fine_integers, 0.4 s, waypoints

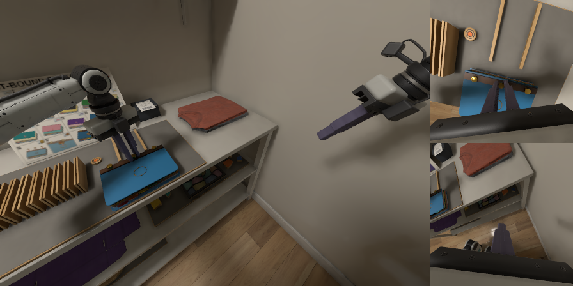R 457 -343 186, 31 33 -89, 10 -94 -31, 0. L 535 264 67, 0 0 -100, 82 -57 0, 16. Base. Camera 154 -6 439, 75 -5 -66, -7 -100 0
45702,-34281,18570,-27726,-665,-4603,0,53467,26359,6681,27803,14582,-37,1579,0,0,0

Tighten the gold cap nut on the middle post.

45694,-34265,18556,-27727,-664,-4600,19,53454,26354,6599,31393,950,-45,0,32,-7,-2
